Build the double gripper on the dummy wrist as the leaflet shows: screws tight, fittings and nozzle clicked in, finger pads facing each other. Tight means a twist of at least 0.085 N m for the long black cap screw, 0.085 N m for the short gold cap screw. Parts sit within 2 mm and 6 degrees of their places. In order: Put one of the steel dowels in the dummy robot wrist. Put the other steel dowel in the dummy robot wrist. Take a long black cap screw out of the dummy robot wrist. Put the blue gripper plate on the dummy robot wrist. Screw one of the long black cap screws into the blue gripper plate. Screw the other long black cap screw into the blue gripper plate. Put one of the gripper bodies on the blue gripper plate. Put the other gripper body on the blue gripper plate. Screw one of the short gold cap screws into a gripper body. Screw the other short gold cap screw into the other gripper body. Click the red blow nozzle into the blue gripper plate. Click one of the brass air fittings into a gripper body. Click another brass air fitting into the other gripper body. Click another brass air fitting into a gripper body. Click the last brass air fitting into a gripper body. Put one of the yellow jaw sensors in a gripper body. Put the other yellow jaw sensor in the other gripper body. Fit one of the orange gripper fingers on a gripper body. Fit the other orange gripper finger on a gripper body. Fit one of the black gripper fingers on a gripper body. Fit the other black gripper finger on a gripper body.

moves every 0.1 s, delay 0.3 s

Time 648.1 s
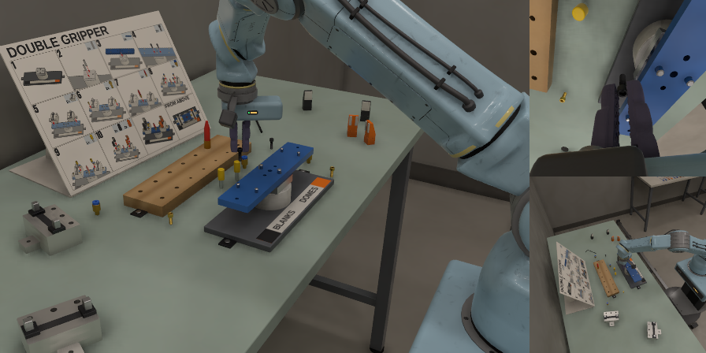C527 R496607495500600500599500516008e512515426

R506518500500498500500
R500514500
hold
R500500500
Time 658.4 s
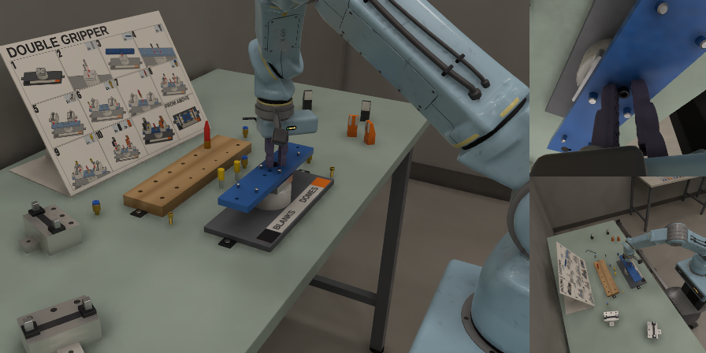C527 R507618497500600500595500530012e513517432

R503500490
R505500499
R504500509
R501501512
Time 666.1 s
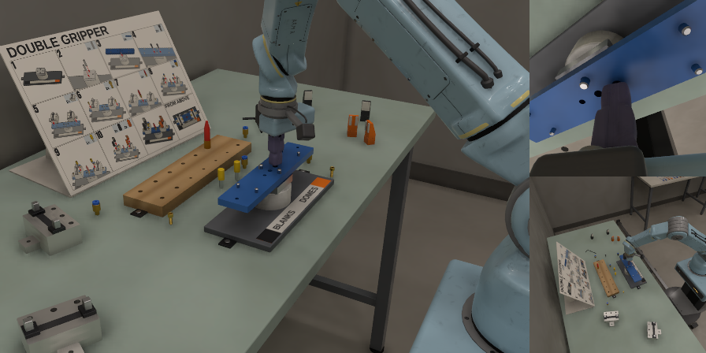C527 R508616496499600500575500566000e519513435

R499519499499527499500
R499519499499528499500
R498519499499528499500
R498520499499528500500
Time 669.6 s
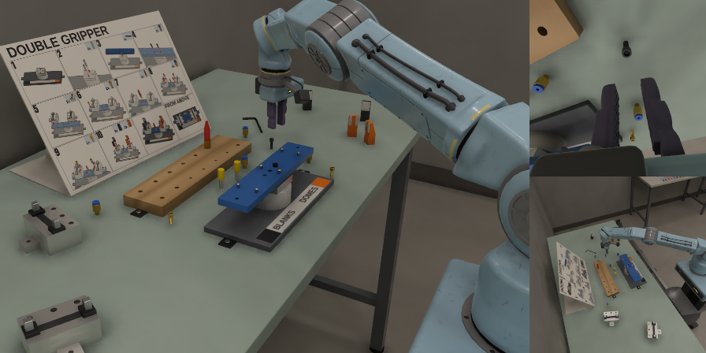C527 R508623552500600500564500577020e533558476

hold
hold
R497504503
R495509505
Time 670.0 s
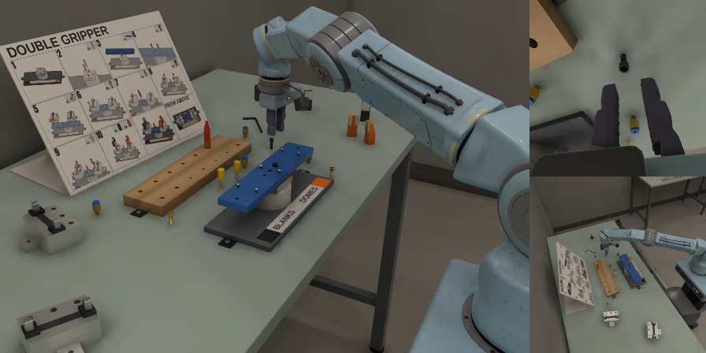C527 R508625552500600500563500578020e533559476

R497513504
R499512502
R500507501
R500502501
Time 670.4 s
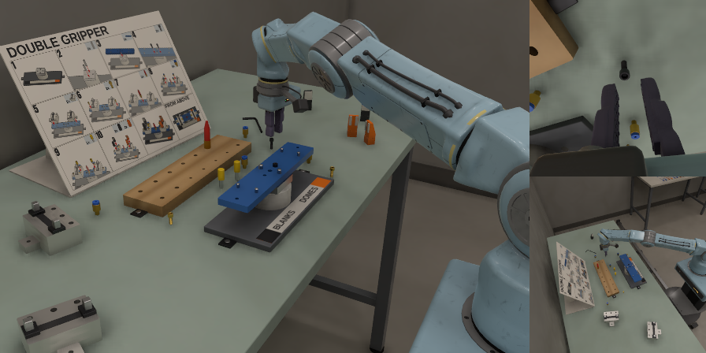C527 R506628554500600500563500577020e535565478

hold
R500501500500500500480
hold
hold
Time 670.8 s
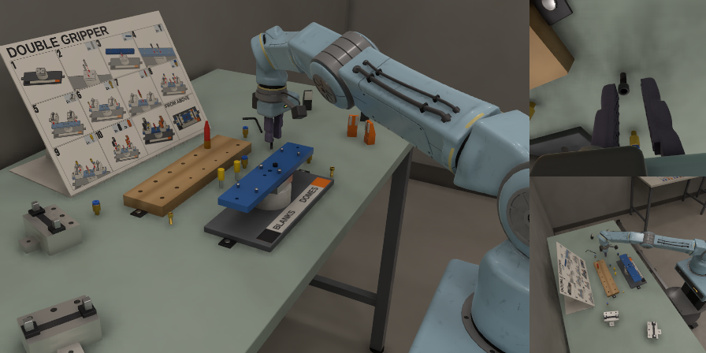C527 R506630554500600500563500578020e535567479

hold
hold
hold
R500489500
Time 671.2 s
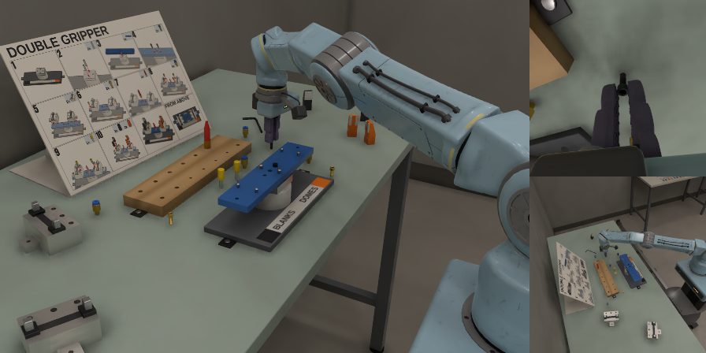C527 R506630554500600500563500578009e535567479

R500477499
R499472491
R499475483
R498475478500501499500
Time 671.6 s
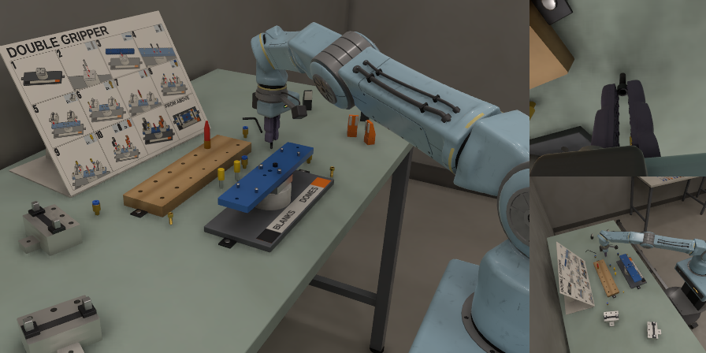C527 R506629554500600500563500577008e535566479

R499481472e482458473
R498488464
R497490459500501500500
R497490452
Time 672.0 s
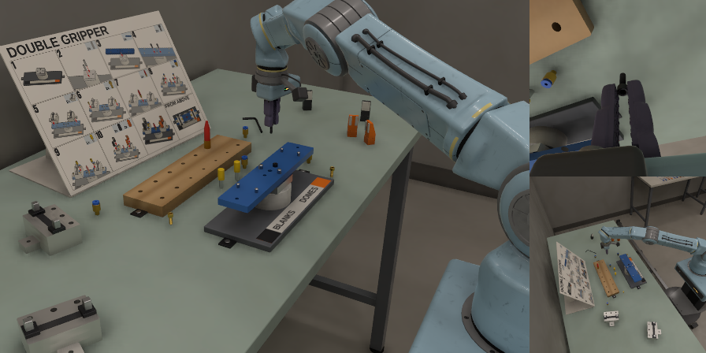C527 R506616547500600500564500577008e528545469

R497490446500501499500
R496490442500502499500
R497490441e492465455
R497491442499501500500e495469456
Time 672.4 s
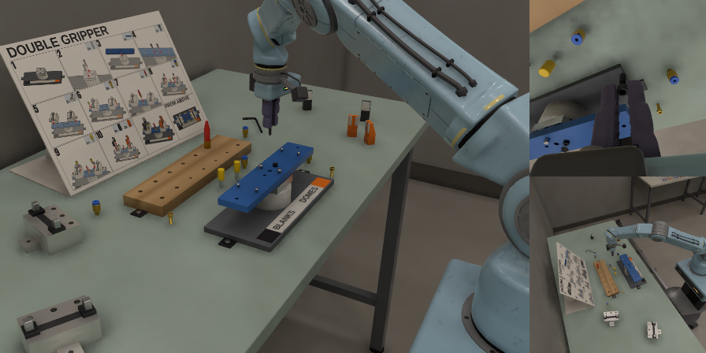C527 R505612527500600501565500576008e522525452

R496491443499502500500
R497492449
R498496458
R498507474500501499500
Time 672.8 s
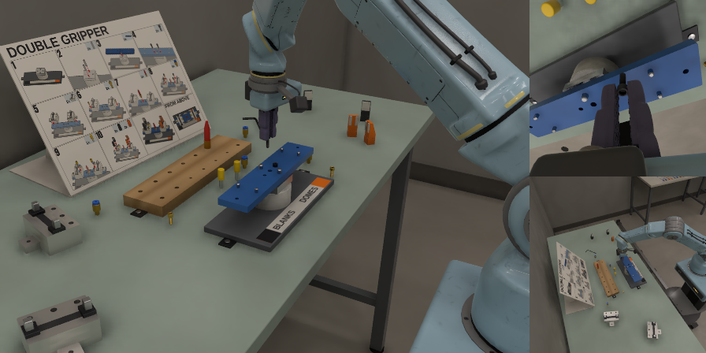C527 R504608504500600501567500575008e520514438

R499516488
R499513496
hold
hold
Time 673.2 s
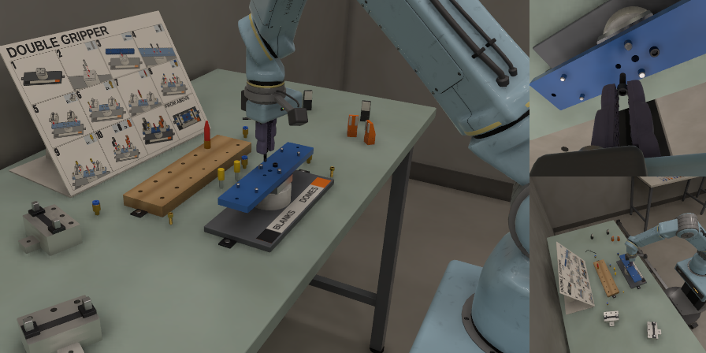C527 R503609486500600501568499573008e520507425

hold
R500501501
R500504500
R500507500
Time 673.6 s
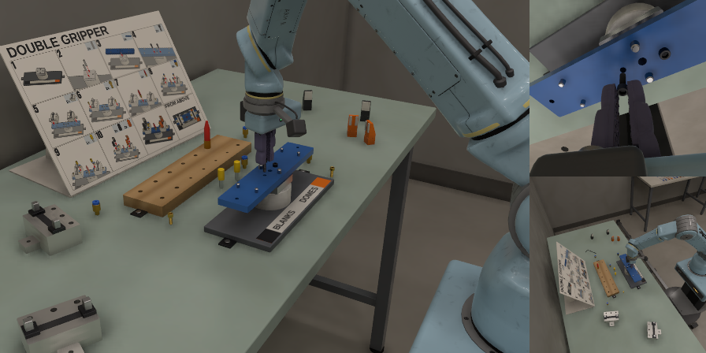C527 R502611485500600500568499573008e520507426

R500508500
hold
R500501500
hold
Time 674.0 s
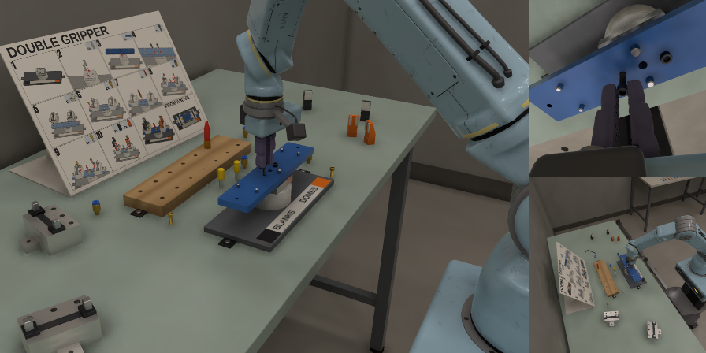C527 R503613486500600500568499573008e519508427

hold
R500506500
R500512500
R500509501
R500503500
